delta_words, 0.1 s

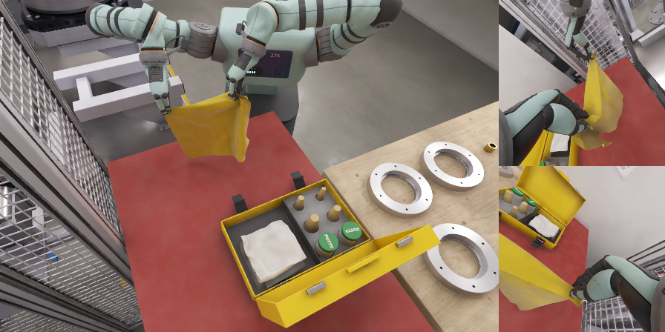R -203 540 578, 0 100 0, 10 0 -100, 0, tips 14 32 106, 17 43 105, 7 43 106. L -19 539 645, 0 100 0, 59 0 81, 0, tips 9 -38 104, 18 -44 106, 4 -50 104. Base. Camera 792, 2 81 59, 100 -3 0

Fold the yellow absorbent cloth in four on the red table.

R right 22 up 10 away 16 tipaway 1 ccw 1t503532484i499483491m497491495 L right 22 up 12 away 20 ccw 3 tipright 1t508475487i497521489m500507497 B500500500
